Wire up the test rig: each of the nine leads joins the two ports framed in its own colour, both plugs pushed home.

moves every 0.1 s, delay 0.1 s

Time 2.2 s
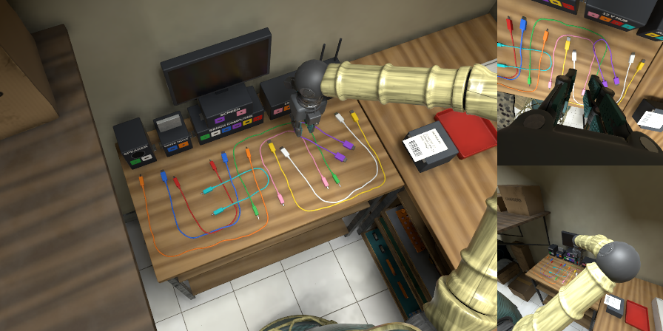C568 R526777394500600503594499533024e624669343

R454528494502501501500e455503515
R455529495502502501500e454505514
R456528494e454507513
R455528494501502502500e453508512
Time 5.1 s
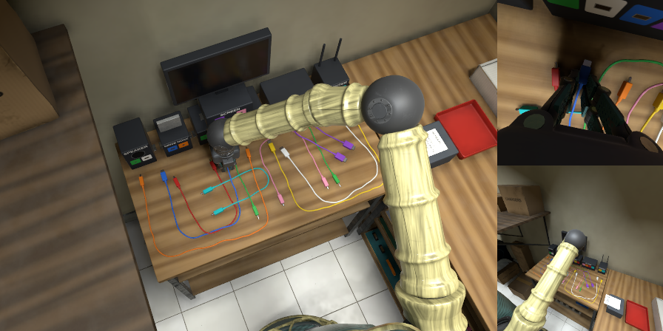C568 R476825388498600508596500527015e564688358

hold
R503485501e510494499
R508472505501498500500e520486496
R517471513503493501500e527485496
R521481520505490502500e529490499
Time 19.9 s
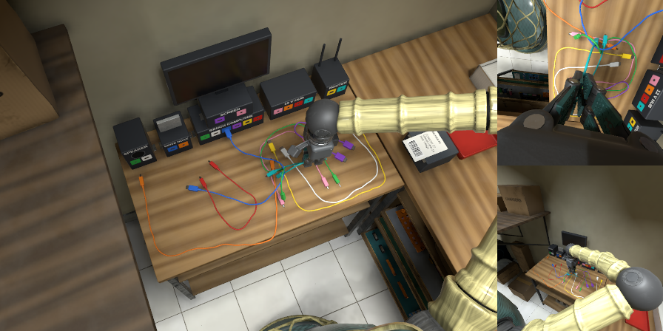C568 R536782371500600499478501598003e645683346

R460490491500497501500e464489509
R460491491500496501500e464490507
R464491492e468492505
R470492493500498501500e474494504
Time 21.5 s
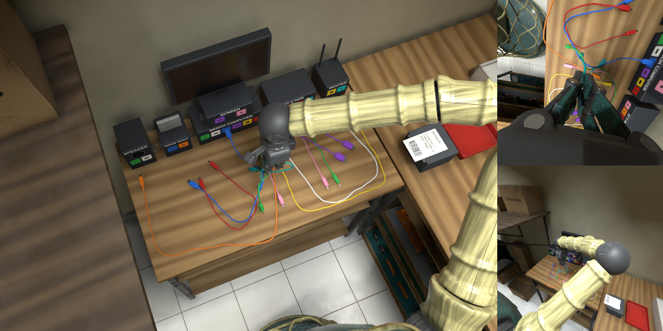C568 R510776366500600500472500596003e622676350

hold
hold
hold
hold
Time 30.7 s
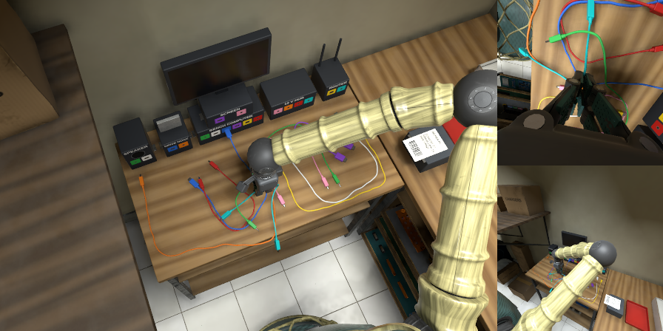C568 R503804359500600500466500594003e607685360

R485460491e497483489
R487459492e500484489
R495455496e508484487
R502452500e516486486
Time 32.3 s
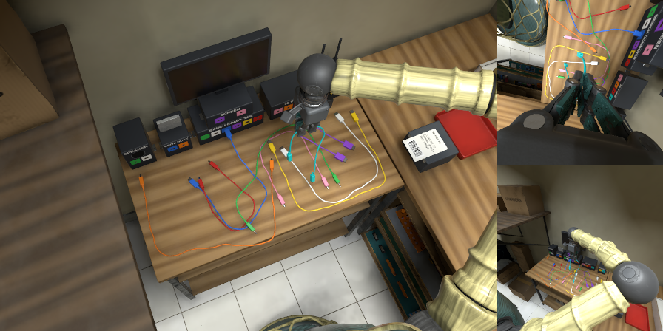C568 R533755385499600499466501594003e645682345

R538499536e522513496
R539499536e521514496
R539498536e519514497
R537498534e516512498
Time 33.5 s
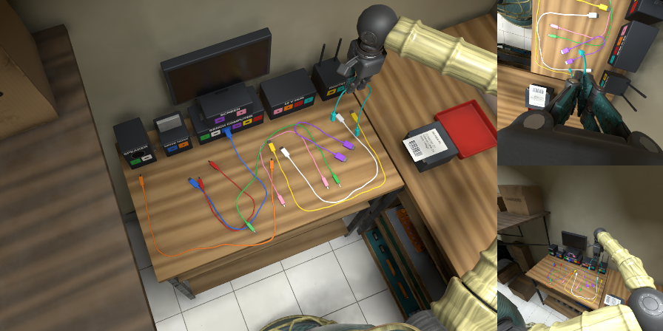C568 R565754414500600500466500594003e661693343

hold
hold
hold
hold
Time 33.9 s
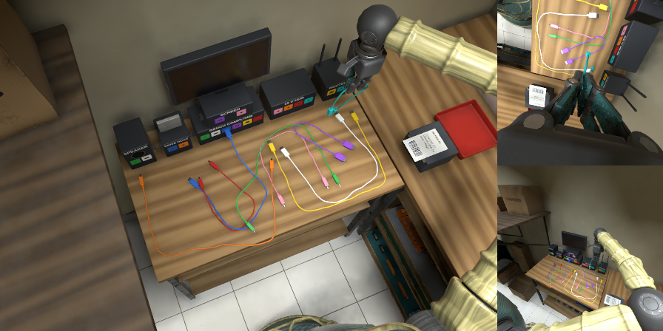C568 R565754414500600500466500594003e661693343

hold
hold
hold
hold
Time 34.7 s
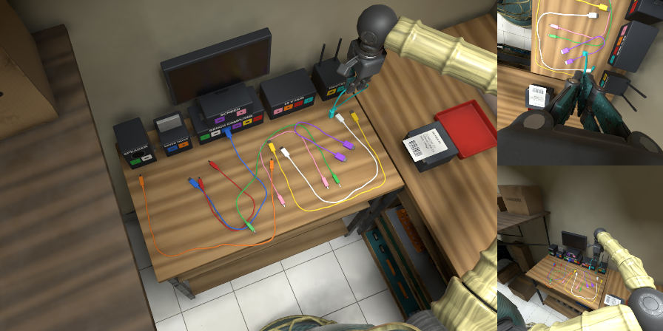C568 R565754414500600500466500594003e661693343

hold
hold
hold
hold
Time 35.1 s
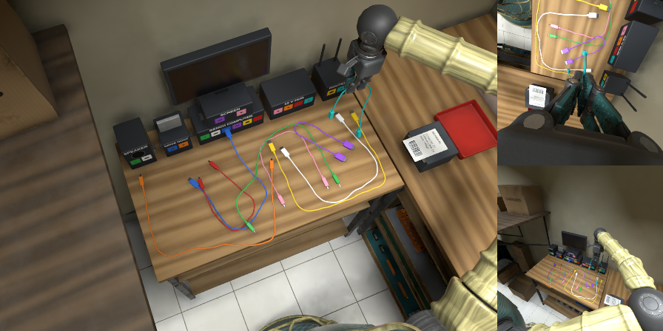C568 R565754414500600500466500594003e661693343

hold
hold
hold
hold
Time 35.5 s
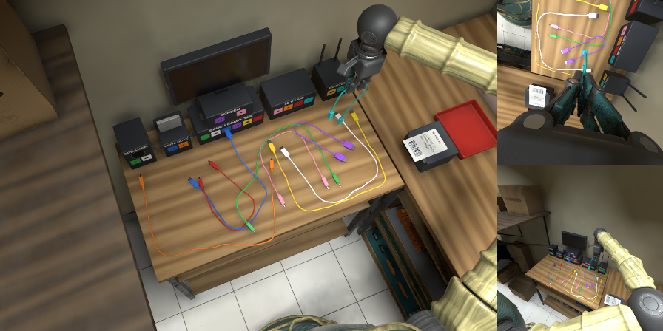C568 R565754414500600500466500594003e661693343

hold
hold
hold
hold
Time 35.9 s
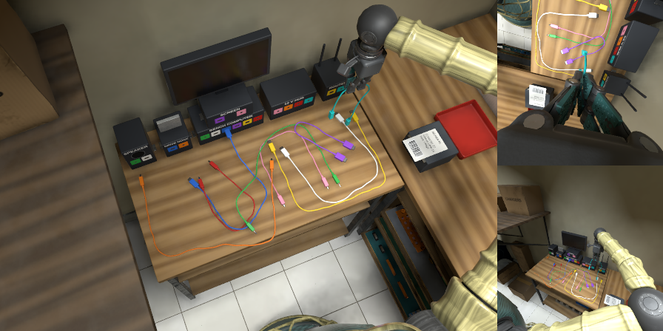C568 R565754414500600500466500594003e661693343

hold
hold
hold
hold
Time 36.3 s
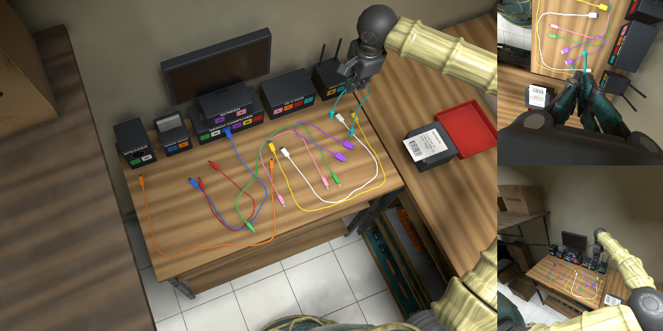C568 R565754414500600500466500594003e661693343

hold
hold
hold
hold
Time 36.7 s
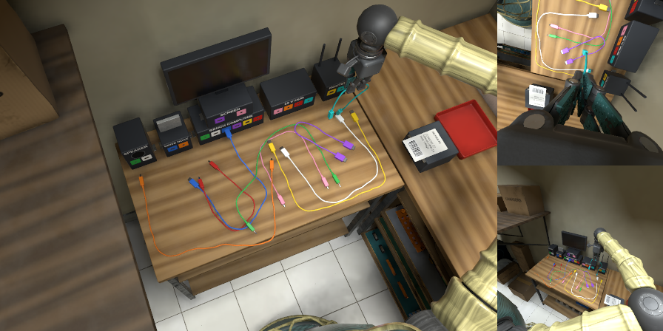C568 R565754414500600500466500594003e661693343

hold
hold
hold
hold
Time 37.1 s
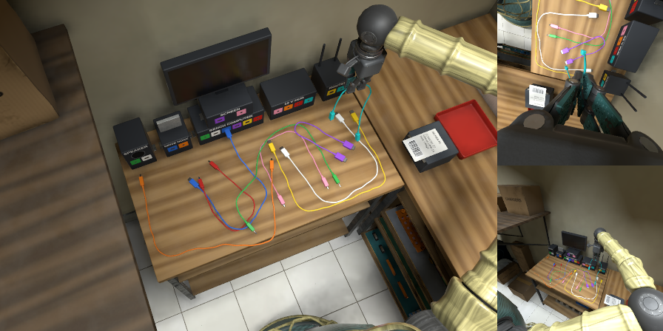C568 R565754414500600500466500594003e661693343

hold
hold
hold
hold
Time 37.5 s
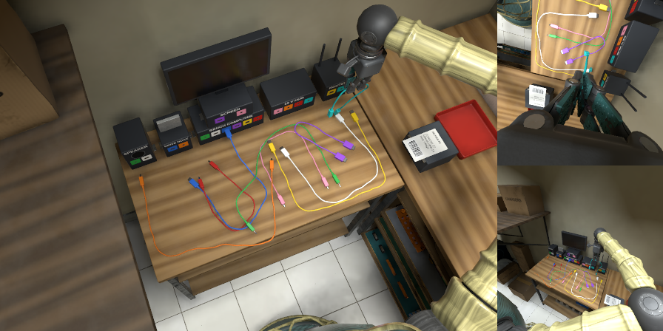C568 R565754414500600500466500594003e661693343

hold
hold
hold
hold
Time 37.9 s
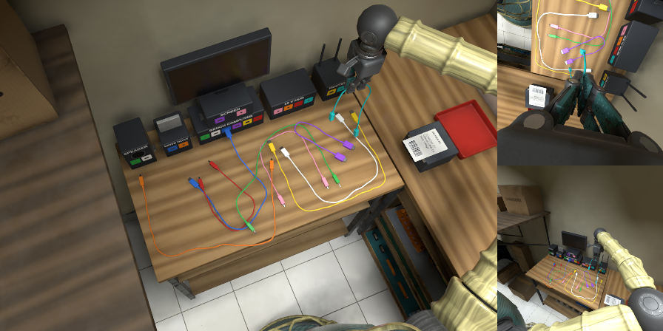C568 R565754414500600500466500594003e661693343

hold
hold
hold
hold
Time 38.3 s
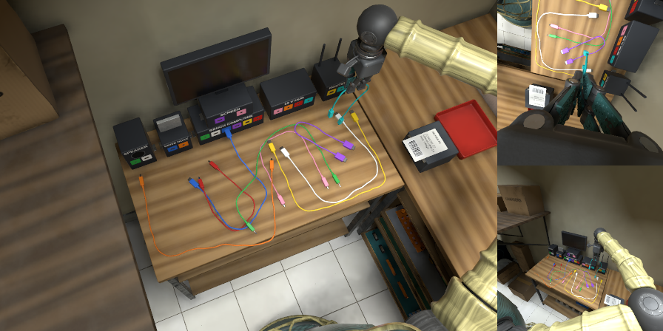C568 R565754414500600500466500594003e661693343

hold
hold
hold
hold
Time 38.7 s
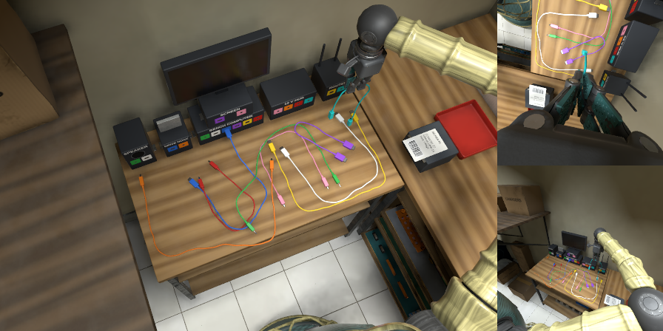C568 R565754414500600500466500594003e661693343

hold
R512500510
R525500522
R536501531e511512500
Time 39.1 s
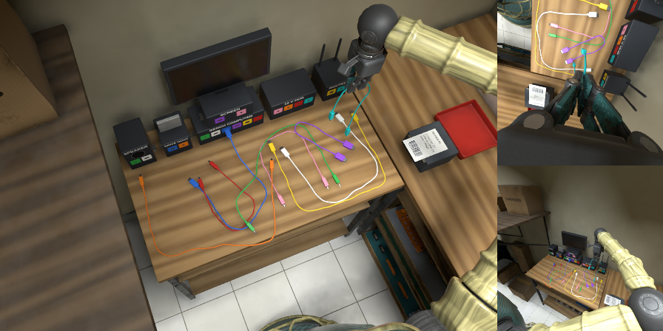C568 R567754416500600500466500594003e662694342

R540503535e510514501
R539505538e506512503
R535507541e499510507
R528511545
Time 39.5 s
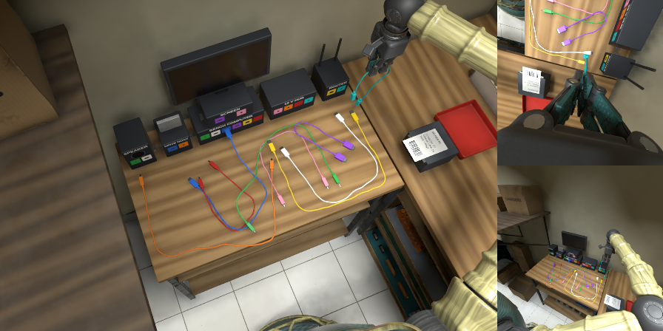C568 R584756431500600499466501594003e666699343

R523517548
R519520549
R519522546
R522526535e490517514
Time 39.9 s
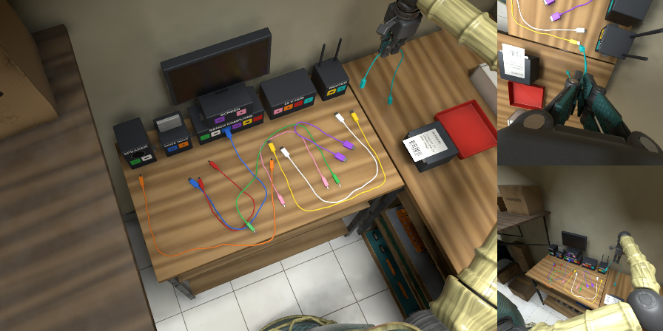C568 R596764453500600498466501594003e657704352

R527530523
R531532510
R531532500
R530532496
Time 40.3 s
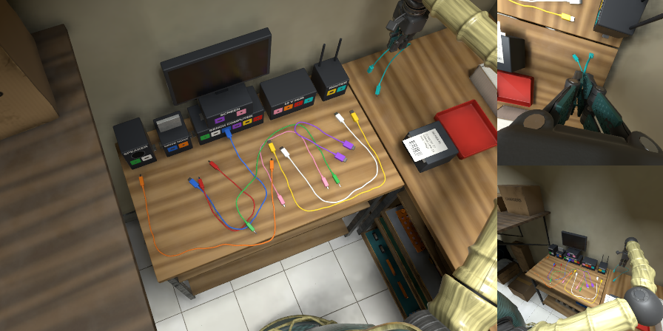C568 R607775462500600499466501594003e658710354

R531532496e521518493
R531532497
R531532499
R531531501500499500500
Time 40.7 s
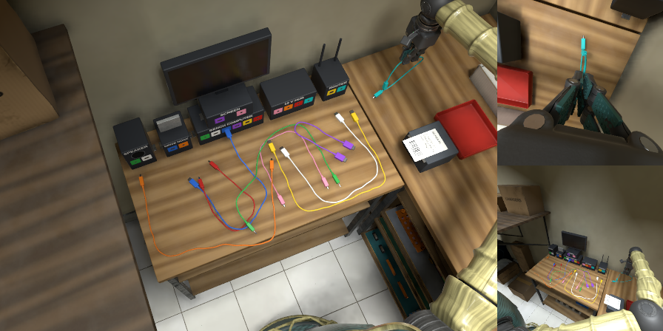C568 R620790461500600500466501594003e667717351

R530531503501498500500
R531532504501497500500
R531531506500497500500e507518499
R530531507500497500500e505519501
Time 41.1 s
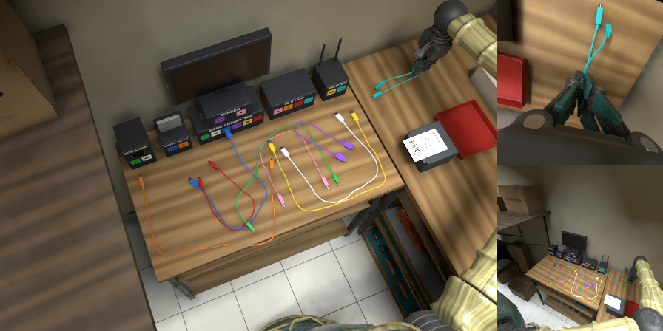C568 R634804462500600500463500593003e671723350

R528530506500497500500
R522526505
R516522504
R512520503501500499500
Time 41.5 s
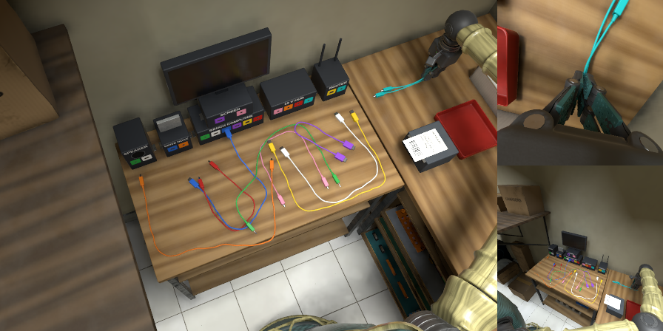C568 R647818465499600499460501592003e672732351

R510518502501500499518
R504511501
hold
R498499499
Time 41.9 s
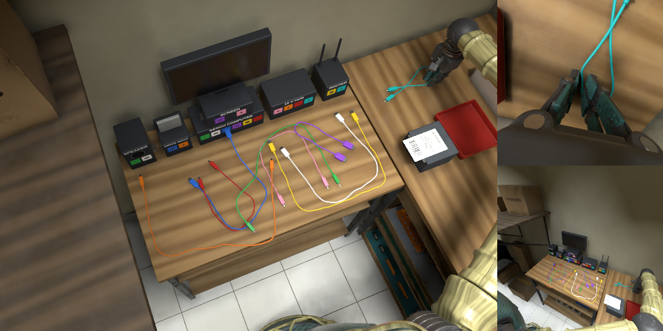C568 R651825466500600500460500592021e672733352

hold
hold
hold
hold
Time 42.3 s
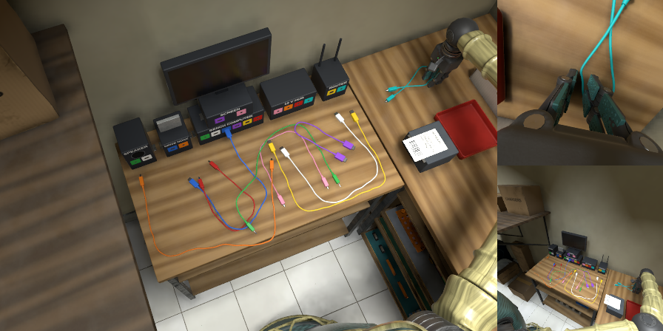C568 R651825466500600500460500592022e672733352

R499499499
hold
hold
hold
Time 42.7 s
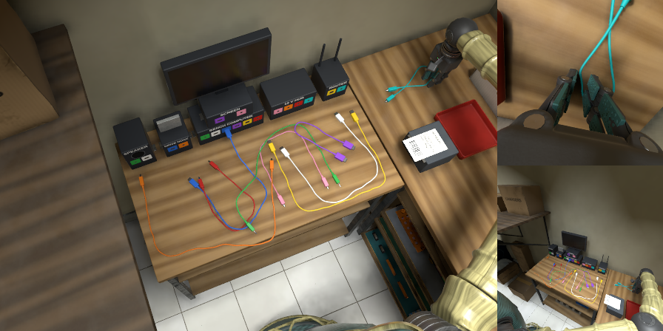C568 R650824466500600500460500592022e672733352

R500492500
R498483499500500500503
R488478494500500500503e505493494
R476480488
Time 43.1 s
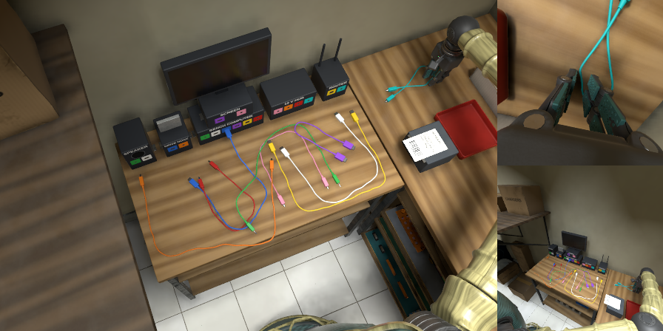C568 R651821466500600500460500592025e672732351

R463484483
R452488479
R447490476e500492498
R446490476e499494499
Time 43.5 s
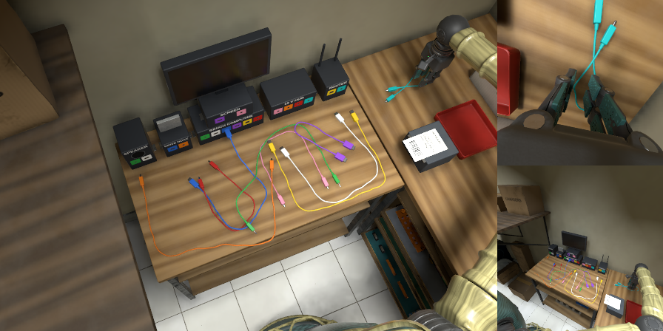C568 R637815460500600500460500592025e674727349

R447491476e496493501
R448491476e494491502
R449493477e492492504
R451494477e491493505
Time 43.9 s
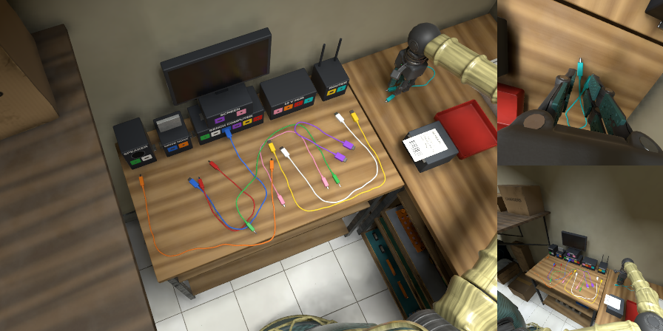C568 R611810448501600500460500592025e671722349

R453495475499499501500
R456497472499497501500
R456498467499488501500e493493503
R456499463499479501500e494497503
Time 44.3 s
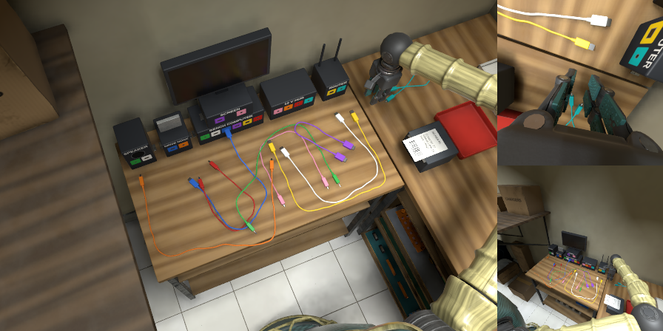C568 R590809437500600500456500590025e667718351

R458500462498476501500e493497504
R460502461498477501500e491496505
R461502461498478500500e490497506
R460502460498478500500
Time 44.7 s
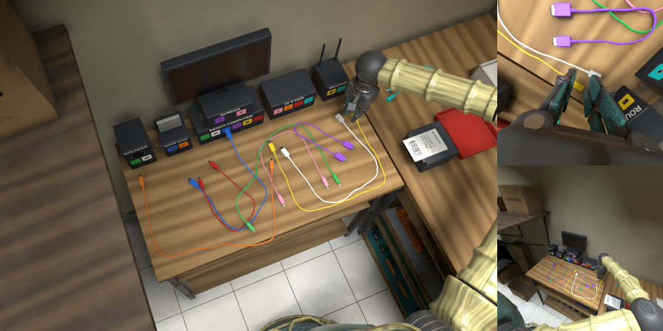C568 R574809422500600498431501573025e665716352

R459502460498477501500
R460502461498477501500
R460501460498478501500e481495510
R461501461498478501500e479497511
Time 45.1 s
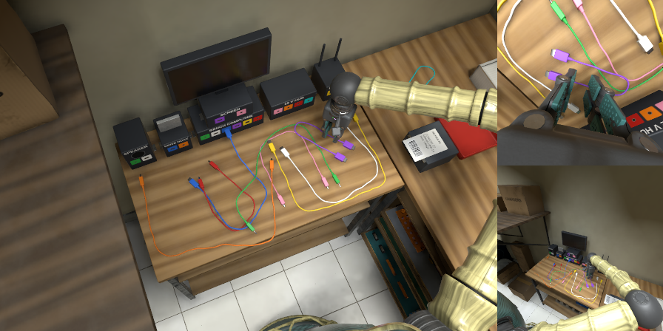C568 R555810403501600496409503542025e656713357

R460502461498478501500e476497512
R460502461499478501500e472495512
R460502461499478501500e470494512
R460501461498478501500e466496513
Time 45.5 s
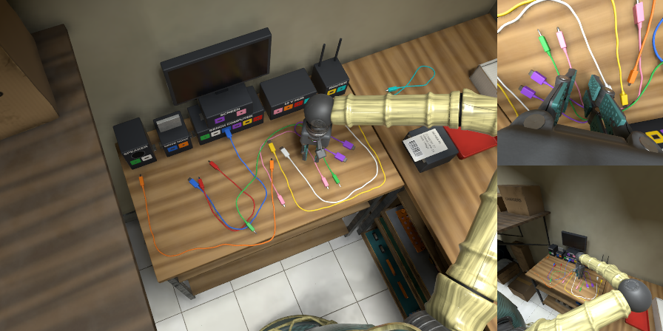C568 R540811388502600495401502514025e647711361

R460502461498478500500e465496513
R461502461498478500500e462496512
R460502460498478501500e461496511
R460502461498478501500e459498511
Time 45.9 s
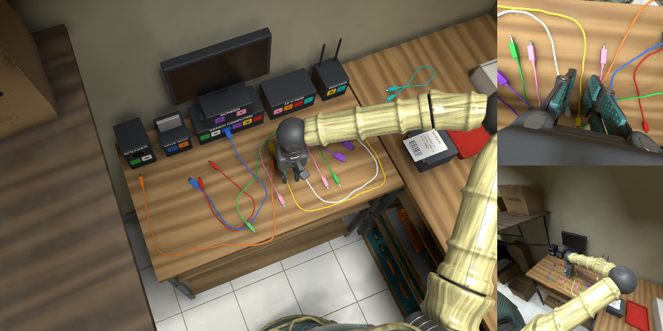C568 R520812369504600494403502477025e627708367

R460502461499478501500e456499510
R460502462499478501500e455500509
R461503461498478501500e454502508
R463505463498480501500e454503506
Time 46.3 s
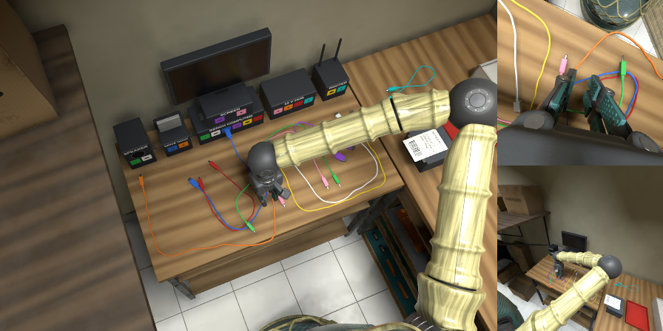C568 R503813352505600494416501446025e606708371

R467507468499488501500e458503504
R475509475e466504502
R486506487
R496502496
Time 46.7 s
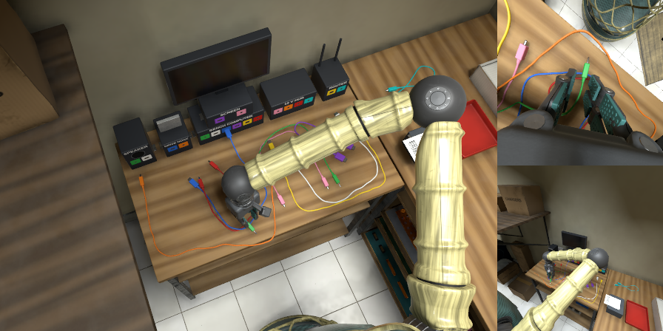C568 R491816340506600494425500434025e593708372

hold
hold
hold
hold
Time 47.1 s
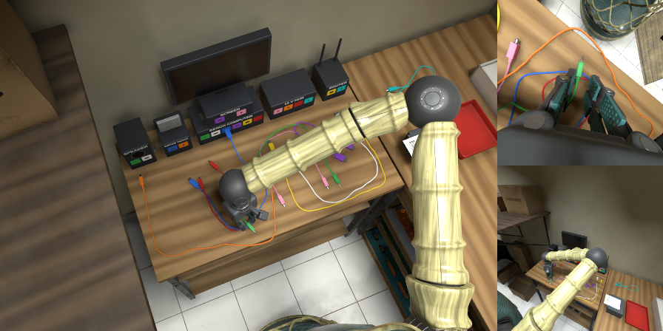C568 R490816339505600493425500434025e592709372

hold
hold
R500500501
hold
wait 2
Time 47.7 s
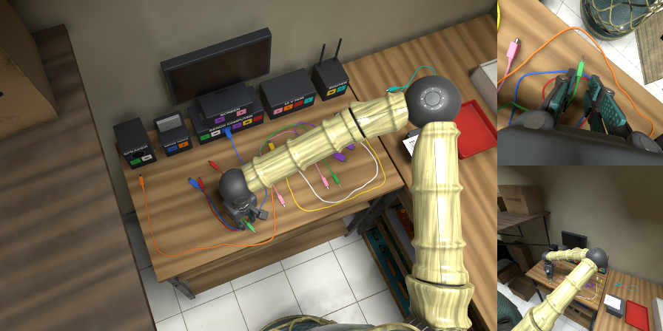C568 R490816340505600493425500434025e592709372

R502503500504499503495
R504506500508498507500
R505507500510497509500
R505508501510497509500e511497499
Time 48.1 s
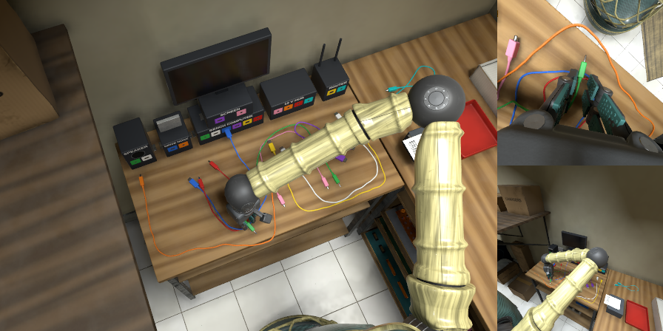C568 R491818340499600501426500433020e594707372

R503513500506498506500e506504502
R501516500e499508503
R500511500e497506502
Re499502501
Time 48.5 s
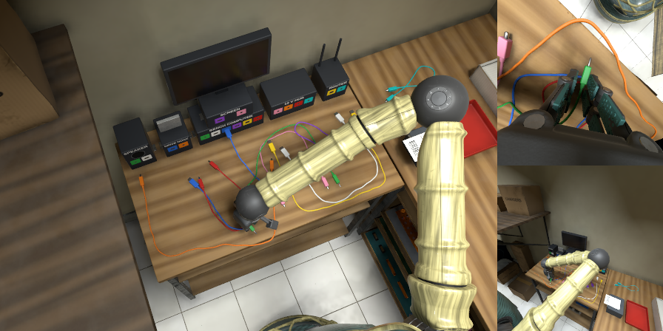C568 R492824340492599508428500431020e596709372

hold
R500500499500501500480
hold
hold
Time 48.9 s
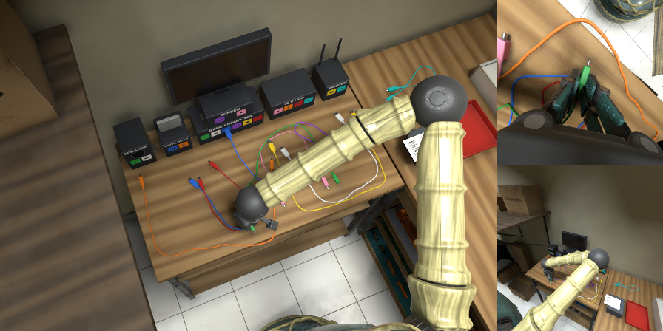C568 R492824340492599508427500431010e595709372

hold
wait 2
R501484503
R503470506500503500500e516484493
R505468510499518502500e519485492
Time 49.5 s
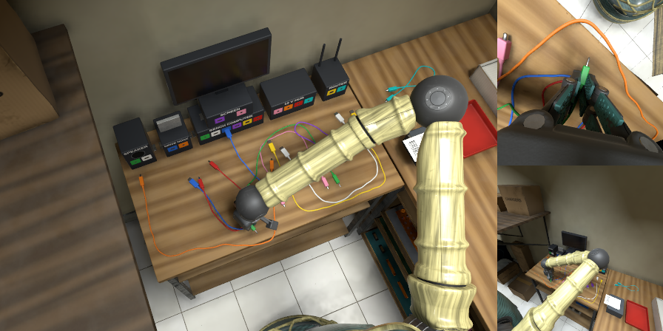C568 R492819341492599509427500432010e599705371

R507476514498535503500e518487493
R508477518498544504500e519486492
R509476521498546504500e519485491
R509477522497547503500e517486491
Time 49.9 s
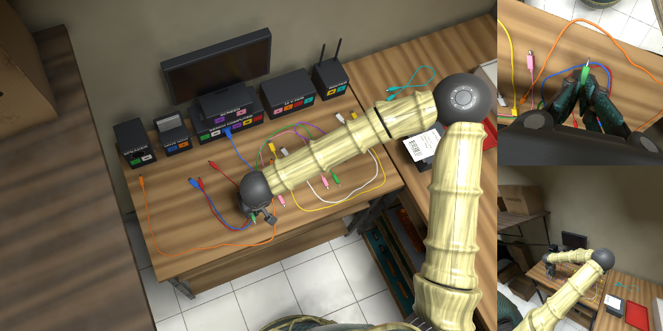C568 R496808347491599510403494477010e607699367

R506480523497547503500e512487492
R500486522498547504500e503488493
R494492520498546504500e494489495
R489498518498546503500e485491497
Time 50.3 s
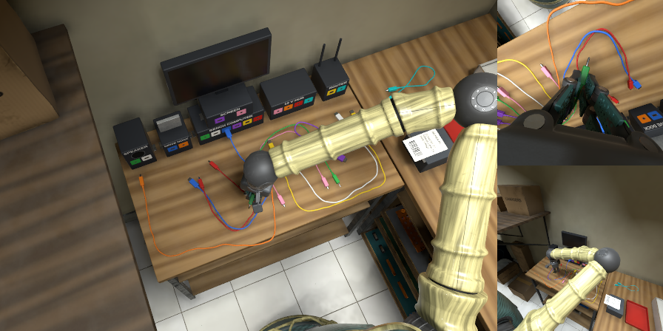C568 R497800357493599511412489546010e610694364

R485502517498546503500e480493499
R481506516498547504500e476495500
R479508517498547504500e473496500
R478509517498546504500e472497500
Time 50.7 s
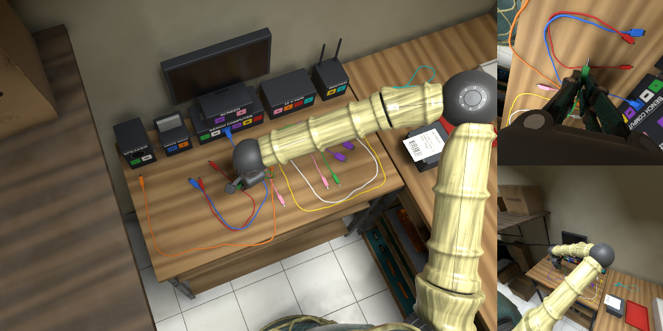C568 R490802365496599511463488592010e599692364

R477508517498546504500e472497499
R477508517498547505500e470497498
R477508517498546505500e472498498
R478508517498547504500e472499498
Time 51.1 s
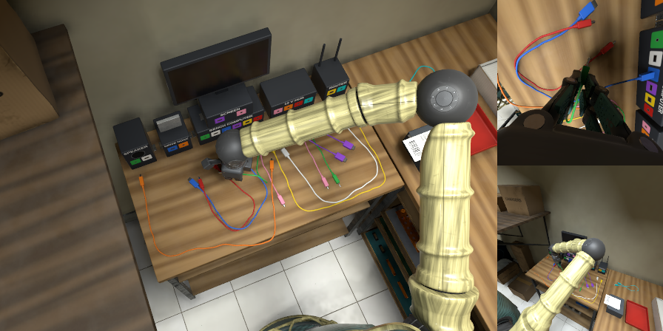C568 R482805371497599510523491597010e590691364

R478509517498546504500e472499497
R480508516498547504500e473498496
R482506516498544504500e476498496
R482505524499527503500e481506500
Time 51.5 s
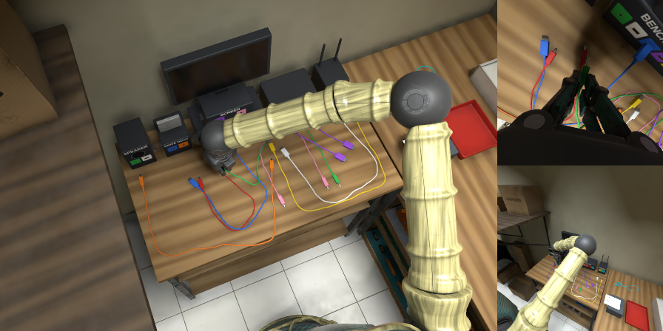C568 R473809379497600508581497559010e577691363

R482506531500510501500e485516506
R487511527
R492513517
R497509506
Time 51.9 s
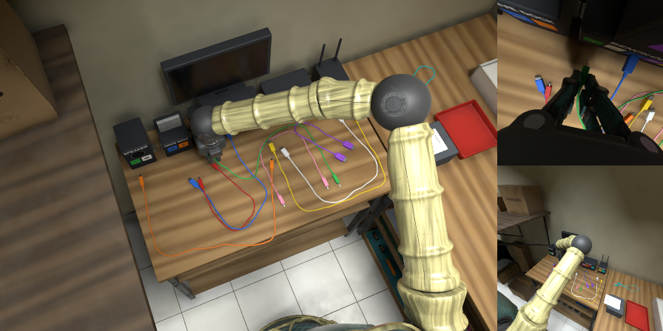C568 R466812390497600507593500537010e570696364

hold
hold
hold
hold
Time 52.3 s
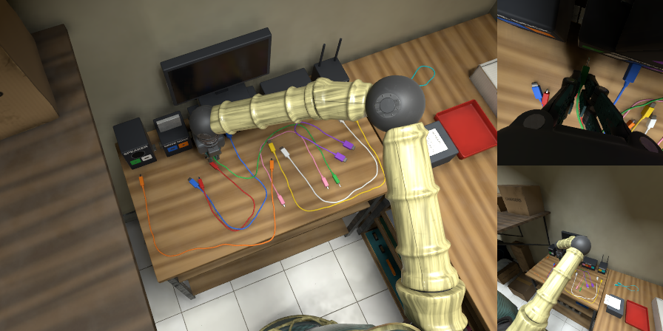C568 R465815392497600508593500537010e569698365

R499497502
R499496503
R498497505
R497499507
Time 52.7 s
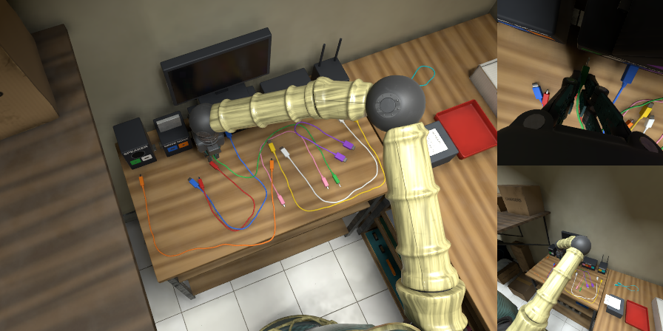C568 R464814393497600508593500537010e568698365

R495500510
R494500513
R495500514
R495499513e499507503
